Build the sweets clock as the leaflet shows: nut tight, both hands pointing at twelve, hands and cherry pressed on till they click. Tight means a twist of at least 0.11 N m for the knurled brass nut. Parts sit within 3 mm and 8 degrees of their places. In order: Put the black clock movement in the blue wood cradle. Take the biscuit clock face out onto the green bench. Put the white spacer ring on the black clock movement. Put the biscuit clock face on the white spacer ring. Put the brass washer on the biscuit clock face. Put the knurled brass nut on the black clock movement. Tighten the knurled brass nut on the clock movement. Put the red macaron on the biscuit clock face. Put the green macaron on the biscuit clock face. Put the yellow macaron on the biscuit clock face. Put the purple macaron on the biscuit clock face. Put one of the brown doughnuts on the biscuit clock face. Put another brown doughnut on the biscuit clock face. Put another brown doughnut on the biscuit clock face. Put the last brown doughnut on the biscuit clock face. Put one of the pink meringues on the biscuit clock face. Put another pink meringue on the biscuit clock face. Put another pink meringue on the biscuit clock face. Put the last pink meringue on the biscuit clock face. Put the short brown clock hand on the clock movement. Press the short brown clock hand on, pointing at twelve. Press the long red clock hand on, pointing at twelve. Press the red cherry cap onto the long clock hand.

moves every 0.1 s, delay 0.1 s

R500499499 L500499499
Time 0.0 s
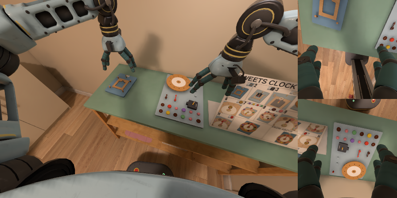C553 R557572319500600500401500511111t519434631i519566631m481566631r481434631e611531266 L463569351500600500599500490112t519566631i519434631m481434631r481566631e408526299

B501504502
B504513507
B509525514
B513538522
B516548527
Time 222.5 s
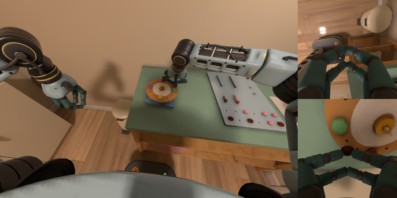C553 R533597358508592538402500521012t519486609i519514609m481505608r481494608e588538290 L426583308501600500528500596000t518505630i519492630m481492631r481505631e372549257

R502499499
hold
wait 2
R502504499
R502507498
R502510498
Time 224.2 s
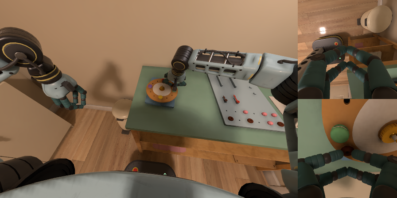C553 R533602358508592538402500521012t519486609i519514609m481505608r481494608e588539291 L426583308501600500528500596000t518505630i519492630m481492630r481506630e372549257

Rt500502499i500497498m500498498r500502498
Rt500499500i500501500m500501500r500499500
Rt500497500i500504500m500503500r500497500
Rt500494500i500506500m500505500r500495500
Rt500488502i500513502m500515501r500484501
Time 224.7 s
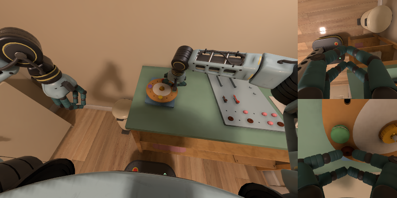C553 R533603358508592538402500521018t519483609i519517609m481508608r481491608e588539290 L426583308501600500528500596000t518505630i519492630m481492630r481506630e372549257

Rt500492500m500516501r500484501
Rt500495500i500505500m500513501
hold
R501499499
hold
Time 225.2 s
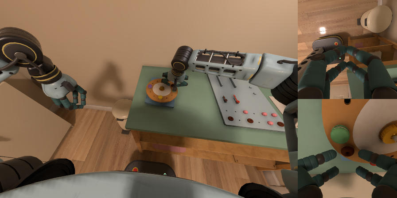C553 R533603358508592538402500521034t519475609i519525609m481525609r481475609e588539290 L426583308501600500528500596000t518505630i519492630m481492630r481506630e372549257

Rm500501500
hold
R501499499
R501497499
R502490498
R506483495500501500500
R521480484500507500500
R539482472500515500500
R554487461500526500500
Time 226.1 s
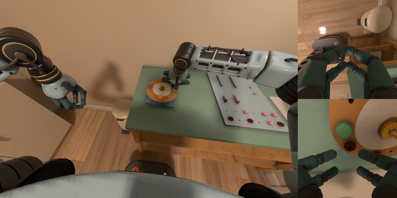C553 R535598357509592538403500523034t519475609i519525609m481525609r481475609e591538289 L426583308501600500528500596000t518505630i519492630m481492630r481506630e372549257

R562494455500535500500e538493468
R565498452500541500500
R566500450499544499500
R566500449499545499500
R565500448499546499500
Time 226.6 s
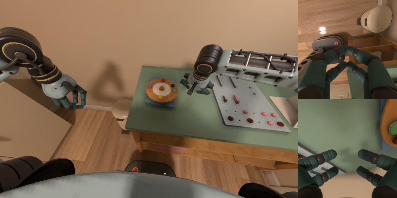C553 R562595337526592529427499568034t519475609i519525609m481525609r481475609e609536273 L426583308501600500528500596000t518505630i519492630m481492630r481506630e372549257

R565500447499546499500
R564500447499546500500e527510456
R563502446498546500500e525512453
R560506447498545500500e522515452
R552514454498536499500
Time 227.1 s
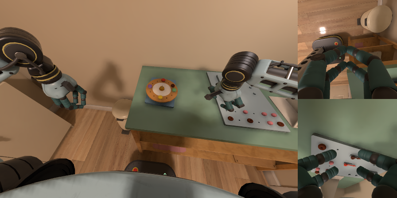C553 R588596316537592508482499598034t519475609i519525609m481525609r481475609e621541253 L426583308501600500528500596000t518505630i519492630m481492630r481506630e372549257

R541522464499526499500
R526525477499515498500
R513522487499508499500
R505514494
hold
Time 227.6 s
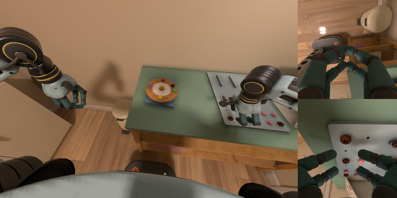C553 R601604304538592495512500599034t519475609i519525609m481525609r481475609e624547244 L426583308501600500528500596000t518505630i519492630m481492630r481506630e372549258

hold
hold
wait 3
R499500500
hold
hold
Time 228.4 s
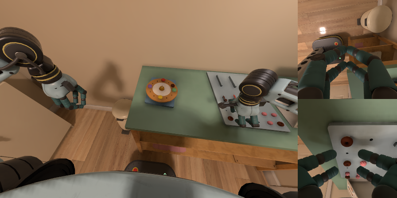C553 R602605304539592495513500599034t519475609i519525609m481525609r481475609e624547244 L426583308501600500528500596000t518505630i519492630m481492630r481506630e372549258

R499499499
hold
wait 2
R499504499t500502499i500498499m500498499r500502499
R498509499t500504499i500495498m500495498r500505498
R498511498t500502499i500498499m500498499r500502499
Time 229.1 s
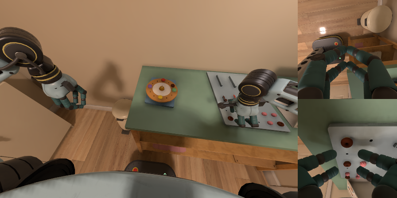C553 R601605304539592495513500599032t519476609i519524609m481524609r481476609e624547244 L426583308501600500528500596000t518505630i519492630m481492630r481506630e372549258

R499511499t500500501i500500501m500500501r500500501
R499508499t500499501i500501501
R500506499m500501501
hold
R500502499
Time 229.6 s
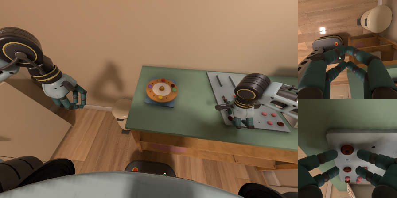C553 R601609304539592495513500599030t519477609i519523609m481523609r481477609e623547245 L426583308501600500528500596000t518505630i519492630m481492630r481506630e372549258

hold
hold
hold
Rt500505500i500495500m500495500r500505500
hold
Rt500505500i500495500m500495500r500505500
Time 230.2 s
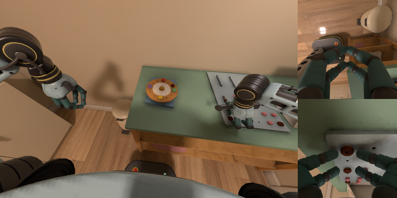C553 R601610304539592495513500599023t519480609i519520609m481520609r481480609e623548245 L426583308501600500528500596000t518505630i519492630m481492630r481506630e372549258

Rt500505500i500495500m500495500r500505500
Rt500505500i500495500m500495500r500505500
Rt500505500i500495500m500495500r500505500
Ri500497500m500495500r500505500
Rt500499500i500501500m500495500r500505500
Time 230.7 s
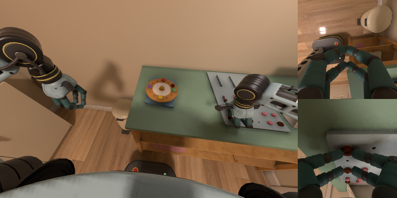C553 R601610304539592495513500599012t519486610i519515609m481513609r481487609e624548245 L426583308501600500528500596000t518505630i519492630m481492630r481506630e372549258

Rm500495500r500505500
Rm500495500r500505500
Rm500495500r500505500
Rt500501499i500499499m500499499r500500499
Rt500503498i500495497m500497497r500503497
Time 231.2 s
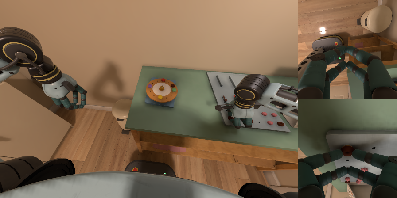C553 R601610304539592495513500599012t519486609i519515608m481507609r481493608e623548245 L426583308501600500528500596000t518505630i519492630m481492630r481506630e372549258

hold
Rt500503499
R500499499i500496498m500497498r500503498
R500498499t500504498i500495498
R500497499i500494497m500496497r500504497
R500494499
R500488499t500505497i500492495m500495497r500505497
R497480501
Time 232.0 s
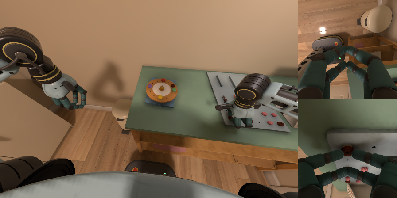C553 R601609304539592495513500599012t519486609i519515609m481506607r481494607e624547245 L426583308501600500528500596000t518505630i519492630m481492630r481506630e372549258

R484471506500497500500t500506496i500491494m500494496r500506496
R469466512500493500500e491481526
R452471519500488500500t500507496i500489493m500493495r500507495
R440480523500484500500
R433490526500480500500t500507495i500488492m500492494r500508494
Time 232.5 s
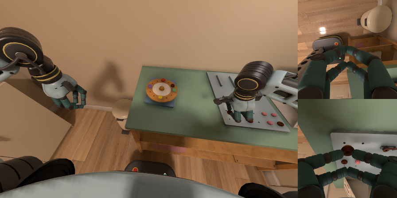C553 R593598308539592498506500600012t519487609i519515609m481506607r481494607e621543251 L426583308501600500528500596000t518505630i519492630m481492630r481506630e372549258

R430496527500479500500
R429499527500478501500e461484554
R429500527500478501500e456486551
R429500527501478501500e453489547
R428500527501478501500e451494543
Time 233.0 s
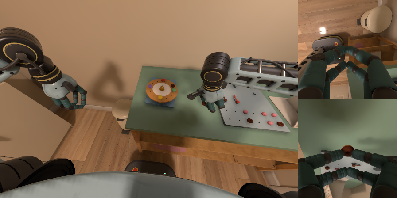C553 R562596320539592509475501597012t519487609i519515609m481505607r481495607e604534278 L426583308501600500528500596000t518505630i519492630m481492630r481506630e372549257

R428500527501478501500e449497539
R430501526501479501500e448499534
R436500523501483501500e450500528
R445501519501488501500e455502522
R461503514e467504515
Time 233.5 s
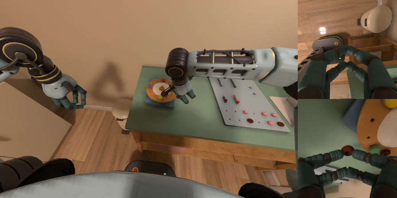C553 R536596330535592519451501587012t519487609i519515609m481505607r481495607e586533290 L426583308501600500528500596000t518505630i519492630m481492630r481506630e372549257

R476504509501496502500e479504509
R489504504
hold
hold
R500500499 Lr500496499
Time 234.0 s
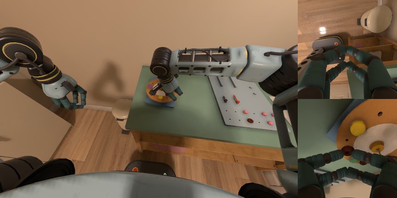C553 R525597334533592521446500584012t519487609i519515609m481505607r481495607e577534294 L426583308501600500528500596000t518505630i519492630m481492630r481506630e372549257

hold
Lm500504499
R501502499
R502506498 Lm500504499
R502509498
R501510499
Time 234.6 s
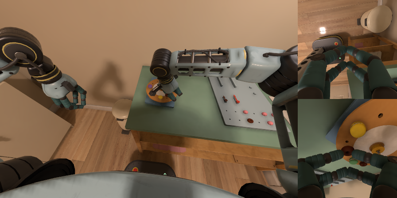C553 R525598334532592522445500584012t519487609i519515609m481505607r481495607e578535294 L426583308501600500527500596000t518505630i519492630m481492631r481505631e372549257

R501509499
R501507499500500500500t500507496i500487491
R501506499
R501506499 Lr500497498
hold
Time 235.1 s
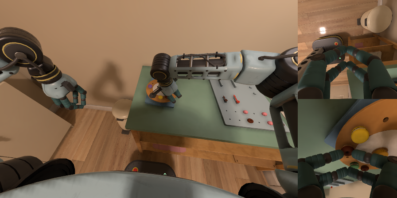C553 R525602334533592521445500584012t519486609i519515609m481505607r481495607e577537294 L426583308501600500528500596000t518505630i519492630m481492631r481505630e372549257

hold
R501501499
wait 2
Rt500504498i500493496m500496497r500504497
Rt500500501i500500501m500500499r500500501
Rt500498500i500502500m500502500r500498500
Rt500495500i500505500m500504500r500496500
Rt500489500i500511500m500514500r500486500
Rt500487501i500514502m500516501r500483501
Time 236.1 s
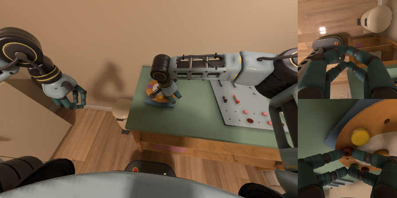C553 R526603334532592521445500584018t519483609i519517609m481509608r481491608e577537295 L426583308501600500528500596000t518505630i519492630m481493630r481506630e372549257

Rt500493500i500507500m500514501
Rt500498500i500502500m500508501r500492501
hold
hold
hold
hold
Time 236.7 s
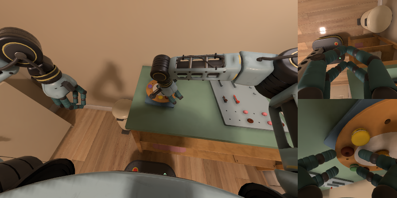C553 R526603334533592521445500584035t519475610i519526610m481525609r481475609e577537295 L426583308501600500528500596000t518505630i519492630m481493630r481506630e372549257

hold
R501499499
R503496498
R508491497
R524490492
R546493485500501500500e540494481
R567496479500503500500e558496469
R580498475500504500500e566499458
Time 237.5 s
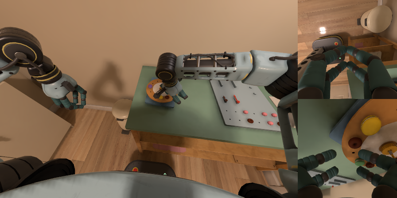C553 R532600332533592522446500584035t519475610i519526610m481525609r481475609e584536292 L426583308501600500528500596000t518505630i519492630m481493630r481506630e372549257

R586500472499505500500e567502448
R587500471499506499500
R587500471499506499500
R587500471499506499500
R588500471499506499500
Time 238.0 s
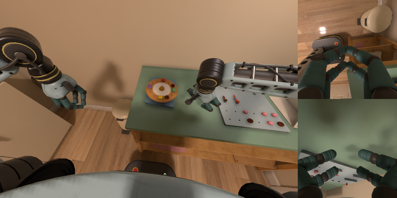C553 R566600322533592520451499587035t519475610i519526610m481525609r481475609e611537270 L426583308501600500528500596000t518505630i519492630m481493630r481506630e372549257

R588501471499507499500
R588501471499507499500
R588501472499506499500
R582502474500505499500
R573505476500504498500
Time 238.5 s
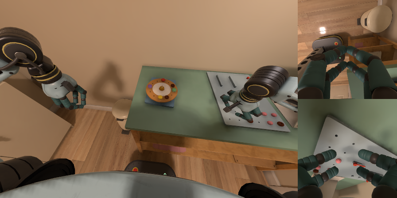C553 R605600310534593516459499591035t519475610i519526610m481525609r481475609e625550233 L426583308501600500528500596000t518505630i519492630m481493630r481506630e372549258

R555510481500503498500
R535514488
R518513493
R507509497
hold
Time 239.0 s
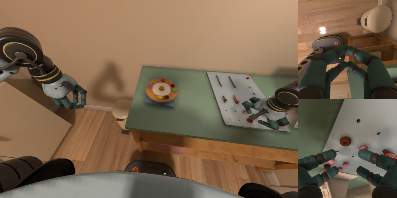C553 R623604305536592515461500592035t519475610i519526610m481525609r481475609e624554223 L426583308501600500528500596000t518505630i519492630m481493630r481506630e372549258

hold
R500499499500500500500
hold
hold
R498504499
R497508498t500502499i500496499m500496499r500504499
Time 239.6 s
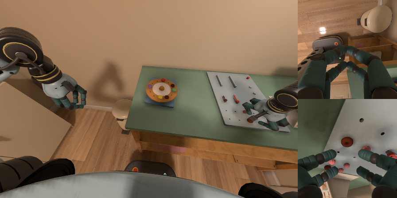C553 R623605305536592515462500592035t519475610i519526610m481525609r481475609e625555223 L426583308501600500528500596000t518505630i519492630m481493630r481506630e372549258

R497511498i500498499m500499500r500501500
R499510499t500503499i500496498m500496498r500504498
R500508499t500501500i500500499m500501500r500499500
R500506499i500501500m500501500
Ri500501501
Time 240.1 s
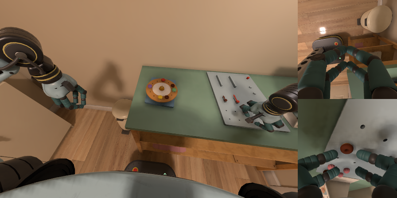C553 R622609304536592515462500592030t519477609i519523608m481523608r481477609e625555223 L426583308501600500528500596000t518505630i519492630m481493630r481506630e372549258

hold
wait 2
Rt500505500i500495500m500496500r500505500
hold
Rt500505500i500495500m500496500r500505500
Rt500505500i500495500m500496501r500505500
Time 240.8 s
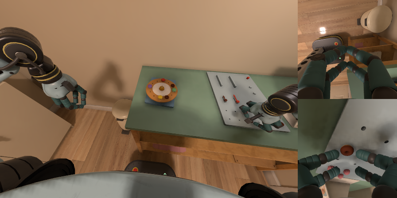C553 R622610304536592515462500592023t519480609i519520609m481521609r481479609e625555223 L426583308501600500528500596000t518505630i519492630m481493630r481506630e372549258

Rt500505500i500495500m500496501r500505500
Rt500505500i500495500m500495500r500505500
Rt500505500i500495500m500495500r500505500
Rt500499500i500501500m500495500r500505500
Ri500501499m500495500r500505500
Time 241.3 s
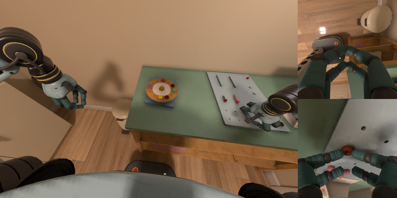C553 R622609304536592515461500592012t519487610i519515610m481514609r481487609e625555223 L426583308501600500528500596000t518505630i519492630m481493630r481506630e372549258

Rm500495500r500505500
Rm500495500r500505500
Rm500495500r500505500
Rm500495500
Rt500502499i500497499m500498498r500502498
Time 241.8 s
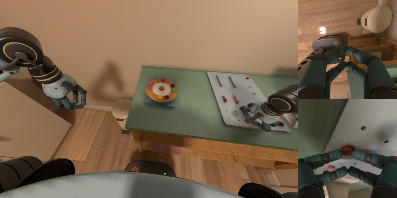C553 R622610304536592515461500592014t519485609i519516609m481508609r481493609e625555223 L426583308501600500528500596000t518505630i519492630m481493630r481506630e372549258

Rt500504498i500495498m500497497r500503497
hold
Rm500497497
R500499499i500495497m500496497r500504497
R500498499t500504498i500494497
R500496499i500493496m500495497r500505497
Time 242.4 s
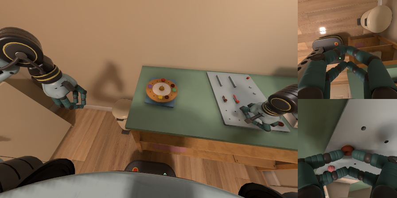C553 R622610304536592515462500592012t519486609i519515609m481507608r481494608e625555223 L426583308501600500528500596000t518505630i519492630m481493630r481506630e372549258

R499491500
R499484500t500505497i500492495m500494496r500506496
R492474502
R482462506500499500500i500491494m500493495r500507495
R466458511500497500500t500506496i500490493m500492494r500508494
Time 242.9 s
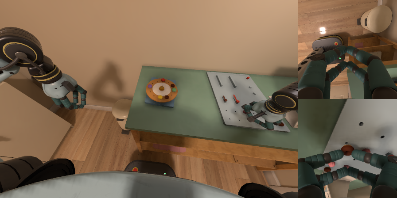C553 R621604305536592515461500592012t519486609i519515609m481506608r481495608e625554224 L426583308501600500528500596000t518505630i519492630m481493630r481506630e372549258

R450464517500495500500
R438475521500494500500t500507495i500489492m500491493r500508493e498475549 Le500500500
R431485524500493500500
R429492524500492500500
R428497524500491500500
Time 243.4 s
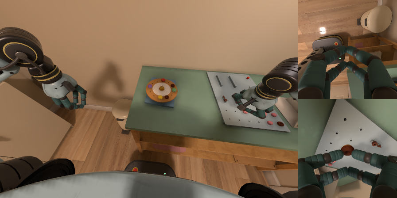C553 R599592313535592518455500589012t519486609i519515609m481506608r481495608e624544243 L426583308501600500528500596000t518505630i519492630m481493630r481506630e372549258

R427500524500491501500e475472563
R426500525500491501500e469474563
R426500525500491501500e463477561
R426500524500491501500e458482558
R426500524500491501500e455486554
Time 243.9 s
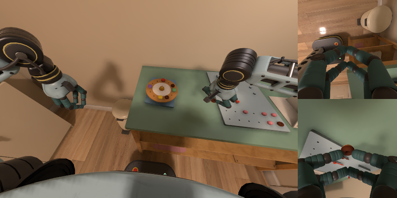C553 R573591322534592521445501584012t519486609i519515609m481506608r481495608e614535264 L426583308501600500528500596000t518505630i519492630m481493630r481506630e372549258

R427500524500491501500e451490550
R427500525501491502500e446493546
R426501524501491502500e443496541
R426500524501491502500e439498537
R426500524501491501500
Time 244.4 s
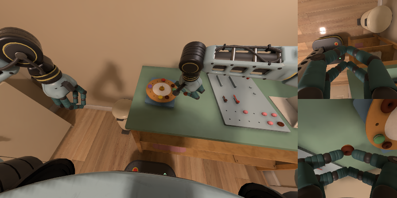C553 R540591334530592525435501576012t519486609i519515609m481506608r481495608e589530288 L426583308501600500528500596000t518505630i519492630m481493630r481506630e372549257

R427500524501491501500
R429501524501492501500
R435504521501493501500
R445509518e446510510
R461513513
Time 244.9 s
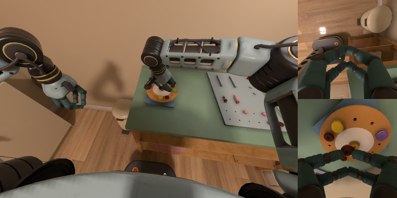C553 R511592344528592527427502569012t519486609i519515609m481506608r481495608e563533296 L426583308501600500528500596000t518505630i519492630m481493630r481506630e372549257

R477516507502498501500
R489513503
R497508501
R499504500
hold
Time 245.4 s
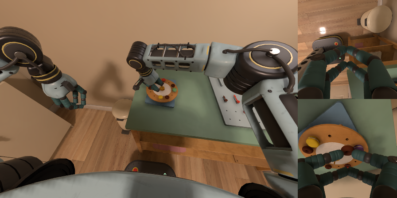C553 R503597346527592529426501567012t519486609i519515609m481506608r481495608e557536297 L426583308501600500528500596000t518505630i519492630m481493630r481506630e372549257

hold
hold
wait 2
R502499499t500507496i500488491r500509493
hold
hold
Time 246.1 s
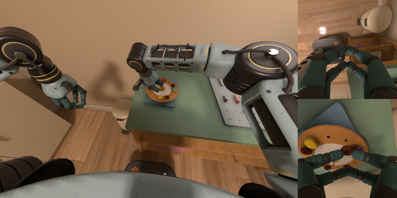C553 R503597347526592529426500567012t519486609i519515609m481506608r481495608e557536297 L426583308501600500528500596000t518505630i519492630m481493630r481506630e372549257

hold
R502504498
R503507497
R503509497
R502509498
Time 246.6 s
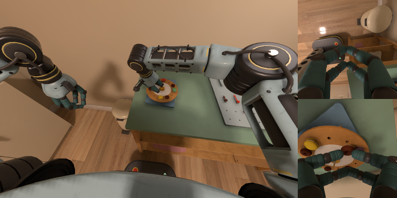C553 R504599346526592529426500567012t519486609i519515609m481506608r481495608e558537298 L426583308501600500528500596000t518505630i519492630m481493630r481506630e372549257

R501508499
R501506499
R501505499
R501505499
hold
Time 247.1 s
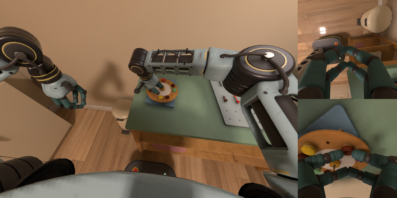C553 R504602346526592529426500567012t519486609i519514609m481506608r481495608e558538298 L426583308501600500528500596000t518505630i519492630m481493630r481506630e372549257

hold
hold
R501500499
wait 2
Rt500504498i500494496m500495497r500504497
Rt500500501i500499500m500500501r500500501
Rt500498500i500502500m500502500r500498500
Rt500495500i500505500m500504499r500496499
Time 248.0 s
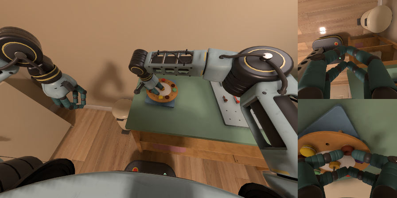C553 R504602346526592529426500567012t519486609i519515609m481507609r481494609e558538298 L426583308501600500528500596000t518505630i519492630m481493630r481506630e372549257

Rt500489499i500511500m500514499r500485499
Rt500489501i500511503m500516501r500483501
Rt500494500i500506500r500486501
Ri500502500r500492501
Rm500504500
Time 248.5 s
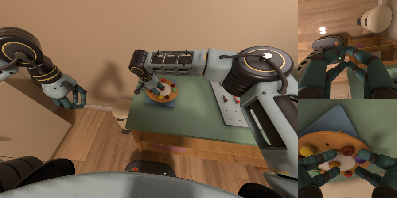C553 R504602346526592529426500567034t519475609i519525610m481523609r481477609e558538298 L426583308501600500528500596000t518505630i519492630m481493630r481506630e372549257

Rm500502500
hold
R501499499
hold
R501498499
R502493499
R503485498
R516481494
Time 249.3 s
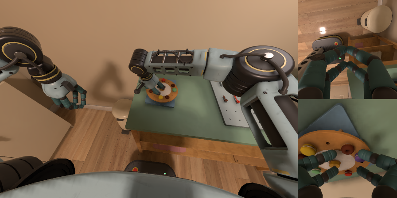C553 R504600346526592529426500567034t519475609i519525610m481525610r481475609e558537298 L426583308501600500528500596000t518505630i519492630m481493630r481506630e372549257

R537481488500501500500e537485493
R558486482500503500500e556485488
R573492478499504500500e566488482
R579496475499506500500e570493476
R581499474499507500500e569497470
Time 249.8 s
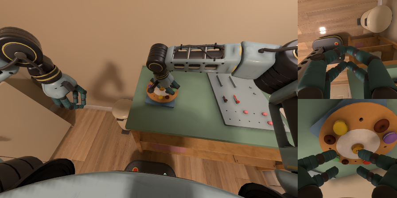C553 R526595340527592529428499569033t519475609i519525610m481525610r481475609e580532292 L426583308501600500528500596000t518505630i519492630m481493630r481506630e372549257

R582500474499508499500e566500464
R582500474499508499500e563503458
R582500474499509499500e560506452
R582500473498509500500e556510447
R582500473499509500500e551514442
